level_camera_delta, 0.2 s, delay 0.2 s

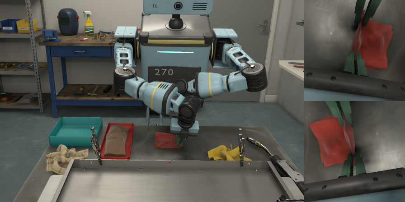R 123 635 1146, -12 93 34, 99 12 1, 8. L 121 634 1237, -11 92 -38, -99 -12 0, 5. Base. Camera 659, 0 36 93, 100 -1 0

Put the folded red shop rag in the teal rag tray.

R488463499500501500498 L490462501500501500501 B500500500
